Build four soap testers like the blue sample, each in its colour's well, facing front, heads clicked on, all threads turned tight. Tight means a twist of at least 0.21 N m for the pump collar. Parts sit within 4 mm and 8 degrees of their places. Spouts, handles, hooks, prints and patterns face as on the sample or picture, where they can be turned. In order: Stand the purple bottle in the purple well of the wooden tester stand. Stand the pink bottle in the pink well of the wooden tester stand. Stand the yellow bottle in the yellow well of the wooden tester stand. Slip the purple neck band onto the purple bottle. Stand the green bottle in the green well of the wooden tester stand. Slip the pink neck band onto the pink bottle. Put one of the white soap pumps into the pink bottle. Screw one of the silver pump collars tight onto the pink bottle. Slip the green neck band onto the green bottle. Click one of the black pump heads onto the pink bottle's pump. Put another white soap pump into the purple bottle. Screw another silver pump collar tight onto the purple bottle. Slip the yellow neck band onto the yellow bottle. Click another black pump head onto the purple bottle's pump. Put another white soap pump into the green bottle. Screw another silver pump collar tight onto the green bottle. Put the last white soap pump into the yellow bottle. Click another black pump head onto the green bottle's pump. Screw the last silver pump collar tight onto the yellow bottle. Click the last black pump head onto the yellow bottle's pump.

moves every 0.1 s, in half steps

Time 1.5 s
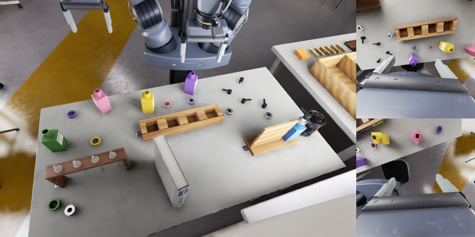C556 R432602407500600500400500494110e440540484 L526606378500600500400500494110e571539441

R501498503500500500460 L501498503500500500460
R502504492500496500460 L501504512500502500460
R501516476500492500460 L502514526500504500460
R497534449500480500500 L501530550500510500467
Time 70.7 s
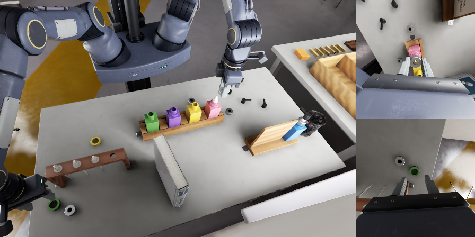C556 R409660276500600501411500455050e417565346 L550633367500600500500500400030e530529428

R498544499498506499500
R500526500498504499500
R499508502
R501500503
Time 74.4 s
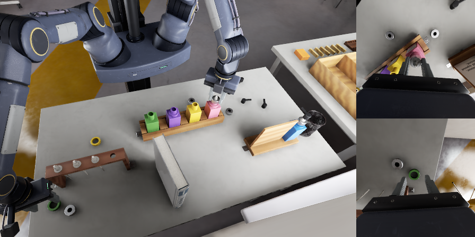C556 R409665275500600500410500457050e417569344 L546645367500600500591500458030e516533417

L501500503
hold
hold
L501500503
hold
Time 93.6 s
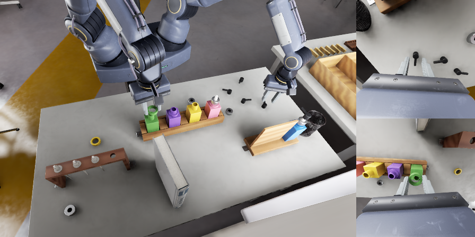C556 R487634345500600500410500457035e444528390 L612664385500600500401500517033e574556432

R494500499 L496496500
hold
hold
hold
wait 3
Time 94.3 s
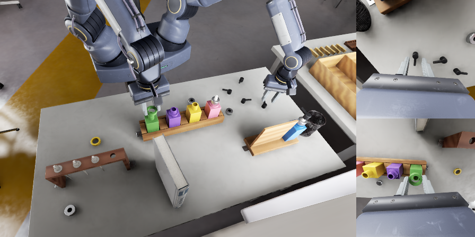C556 R486635344500600500410500457035e444528390 L612664385500600500401500517033e574555432

R493506514 L497514501
R487514525 L497530501
R487528520 L499538502
R492538512 L499540502
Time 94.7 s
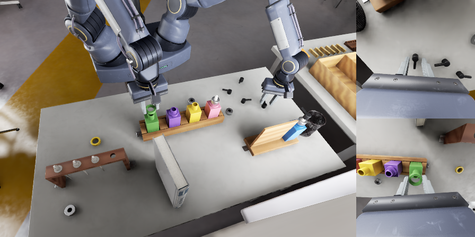C556 R485637347500600500410500457035e444527390 L612668385500600500401500517033e575559431

R495532504 L499530502
R498518504500496500500 L499516502500500500473
R499506502500482500500 L497504501
R497504501500470500500
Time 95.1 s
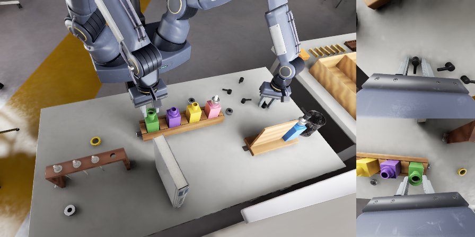C556 R484643348500600500412500452035e446529388 L612674385500600500401500517032e577561430

R496502498500464500500
R497502501498462499500
R497500501498462499500
R497500501500462500500
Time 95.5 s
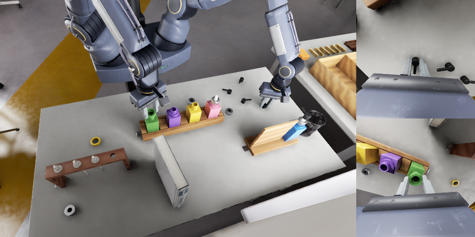C556 R484644348500600500429500430035e444529386 L612674385500600500401500517019e576561429

R497502501500462500500
R499502502500462500500
R499502502500462500500
R497502501500464500500
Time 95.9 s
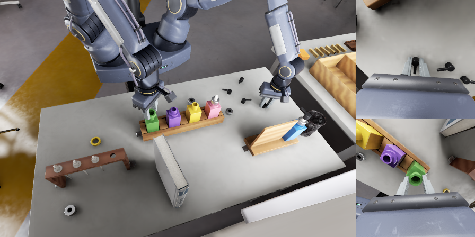C556 R484644348500600500452500412035e442530384 L612674385500600500401500517019e576561429

R497502501500478500500
hold
hold
R497498501500500500500
R497500501
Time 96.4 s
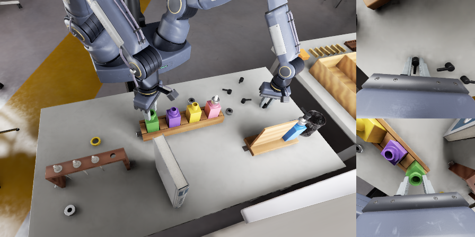C556 R484645348500600500461500408035e441530383 L612674385500600500401500517019e576561429

R497512501e513504497
R499526502
R499526502
R497518501501500498510
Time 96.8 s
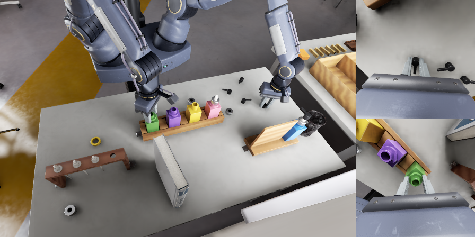C556 R484649348499600500461500408035e444532382 L612674385500600500401500517019e576561429

R497508501
R496502503500500500500
hold
hold
R498498499
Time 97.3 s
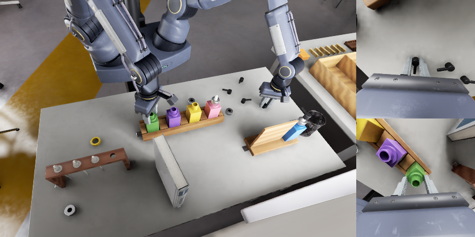C556 R484650348500600500461500408045e444532381 L612674385500600500401500517019e576561429

hold
hold
hold
R497468501500500500483 L499490502
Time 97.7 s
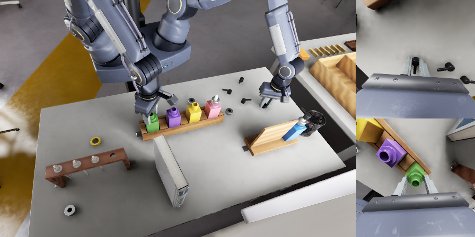C556 R484650348500600500461500408045e444532381 L612674385500600500401500517019e576561429

R493440496 L497476501
R472430479498502499500 L494446499500496500500
R446438457500504500500 L487418498500490500500
R424458434500506500500 L471400492500486500500
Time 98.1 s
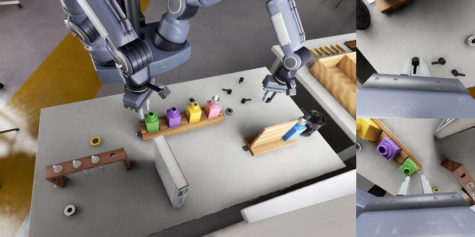C556 R477635341500600500459500409028e435528385 L610661384500600500401500512019e573555432

R410476421500508500500 L454392485500484500500
R407490419500508500500 L435404483500482500500
R405496418500508500500 L417416478500478500500
R405500418500508500500 L404436473502478501500
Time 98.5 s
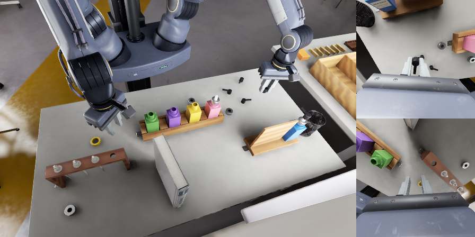C556 R459634325500600500455500411028e426529380 L598643380500600499400500499019e562541436

R407500419500508500500 L395452469502480501500
R407502419499506502500 L388462468500480500500
R411504423497506501500 L386468469500480500500
R428504439 L388472468500480500500
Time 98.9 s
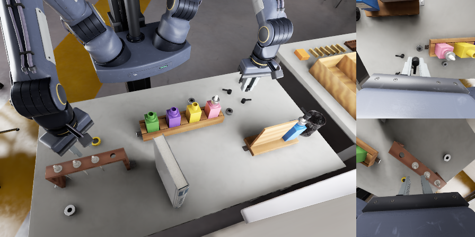C556 R437634306500600500450500414028e421534372 L571633372501600500402501482019e551534436

R448506456500502500500 L392476470499482502500
R472508477500502500500 L415484477499488502500
R488508489 L441490483499492502500
R496502498 L466498492
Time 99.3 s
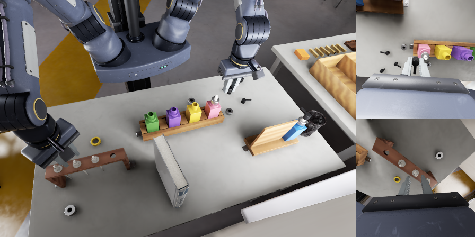C556 R431636300500600500449500414028e419538367 L554630367500600500404500474019e544531434

L484502496
L494502499500500500500
hold
L501500503
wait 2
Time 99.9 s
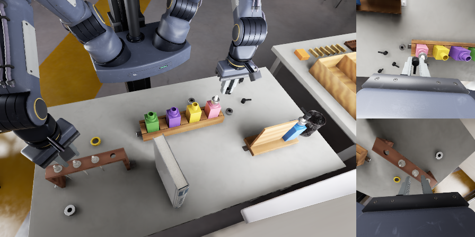C556 R431636301500600500449500414028e419538367 L553631366500600500404500473019e544531433

hold
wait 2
R503498504e510500498 L501500503
hold
hold
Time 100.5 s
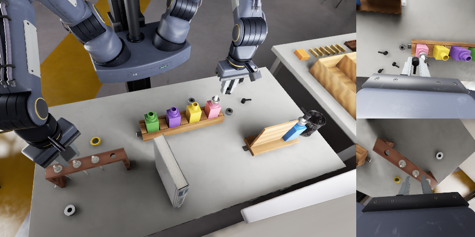C556 R432636301500600500449500414028e420537368 L553631366500600500404500473019e544531433

hold
hold
L501498503
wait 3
L485500503
L470504505
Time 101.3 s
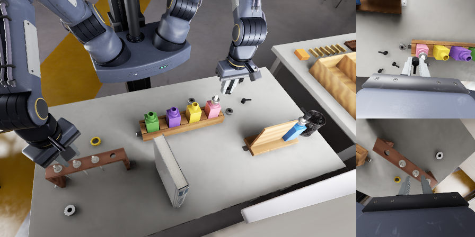C556 R432636301500600500449500414028e420537368 L552631367500600500404500473019e544531433

L466512505
L471520503
L483520503
L494514504
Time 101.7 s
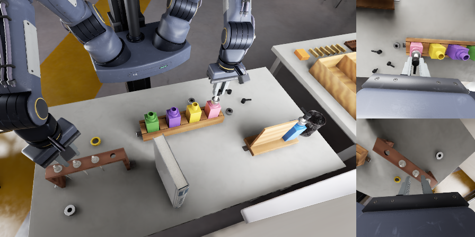C556 R432636301500600500449500414028e420537368 L546635367500600500404500474019e542531431

L499508502
L501506503
L501504503
hold
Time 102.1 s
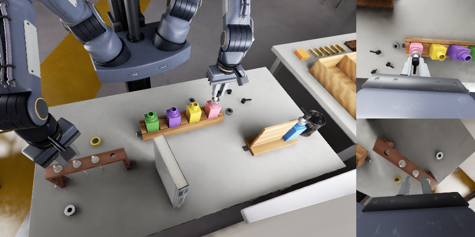C556 R432636301500600500449500414028e420537368 L546637367500600500404500473019e542531431

L499502502
L499504502
L499506502
L501506503
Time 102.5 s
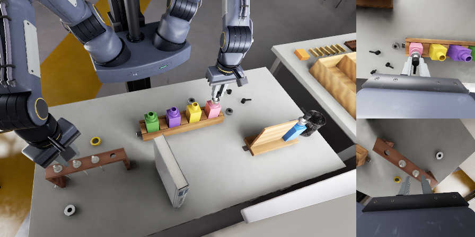C556 R432636301500600500449500414028e420537368 L546638367500600500404500474019e542532430

L501504503
hold
hold
L499498502500498500511
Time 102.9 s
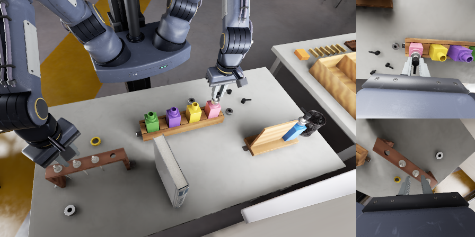C556 R432636301500600500449500414028e420537368 L546638367500600500404500473019e542532430

hold
L501498503500500500500
hold
hold
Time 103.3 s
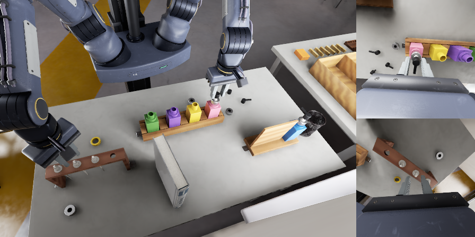C556 R432636301500600500449500414028e420537368 L546638367500600500404500473030e542532430

hold
R499500502 L499496502
R499512502 L499486502
R499526502 L499474502
R499536502 L499474502
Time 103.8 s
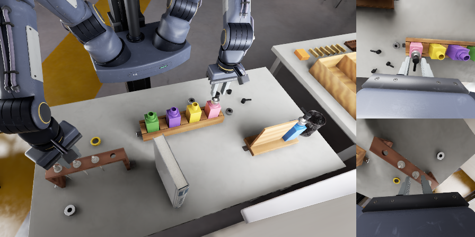C556 R431639301500600500449500414028e420538366 L546635367500600500404500473030e542531431

R499538502 L499482502
R501528503
R501514503 L501496503
R499504502
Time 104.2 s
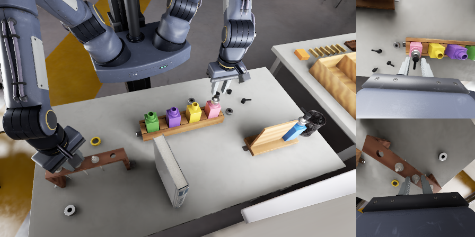C556 R432646301500600500449500414028e421541364 L546633367500600500404500473030e542530432

hold
hold
R499498502500500500478
hold
hold
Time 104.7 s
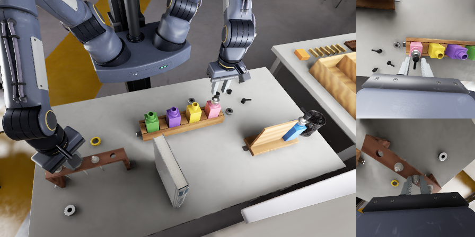C556 R431646301500600500449500414013e421541364 L546633367500600500404500473030e542530432

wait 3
L499500502500500500478
hold
hold
L501498503
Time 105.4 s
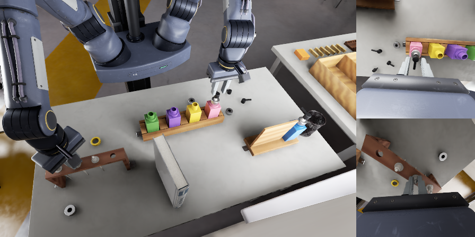C556 R431646301500600500449500414011e421541364 L546633367500600500404500473030e542531432

hold
hold
hold
hold
L499504502
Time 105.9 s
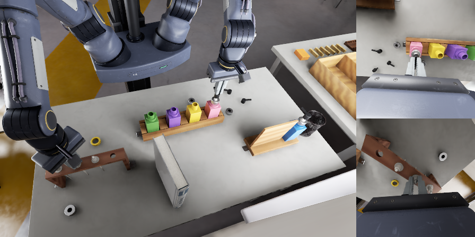C556 R431646301500600500449500414011e421541364 L546633367500600500404500473005e542531432

L499512502
L501516503
L501516503
L501522503
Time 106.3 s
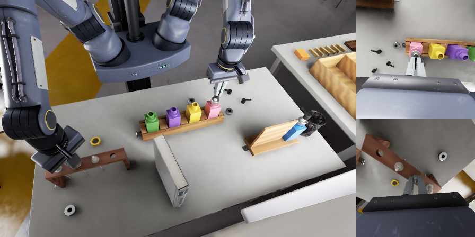C556 R431646301500600500449500414011e421541363 L546634367500600500404500473005e542531431

L501528503
L500532504
L502538505
L502540505
